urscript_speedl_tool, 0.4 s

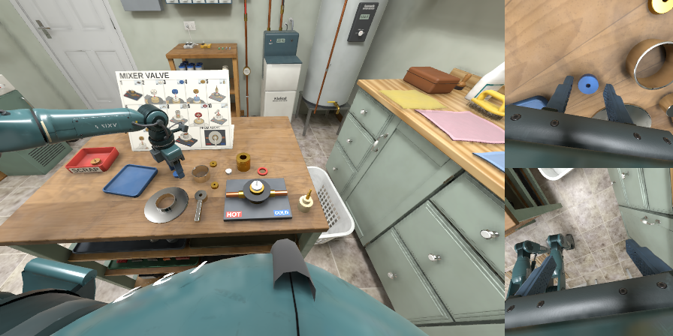R 480 213 123, 0 100 0, 99 0 -17, 110. L -272 447 422, 0 100 -1, 74 -1 -67, 48. Base. Head 10 46. Camera 469, 0 72 70, 100 0 0

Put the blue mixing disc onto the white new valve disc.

speedl(in_tool([0.000, 0.000, 0.000, 0.00, 0.00, 0.00]), a=5) # right
rq_move(0) # right
speedl(in_tool([-0.001, -0.001, 0.010, 0.00, 0.00, 0.00]), a=5) # left
rq_move(143) # left
set_base([0.000, 0.000, 0.000])
set_head([0.00, 0.00])
